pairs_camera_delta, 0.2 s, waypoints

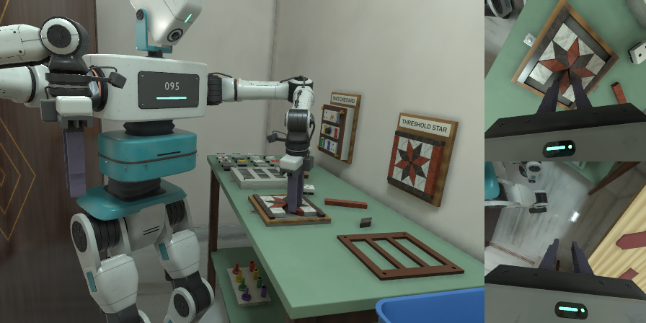R -307 46 610, -6 97 24, 56 23 -79, 33. L 159 129 988, 3 93 38, 52 -34 79, 33. Base. Camera 392, 6 -97 -25

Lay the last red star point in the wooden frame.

R: position x=+0 y=+0 z=+0 | L: position x=+2 y=-1 z=+2 rotation rx=-0.1 ry=+0.1 rz=+0.1 | base forward=+0 left=+0 turn_left=+0.0
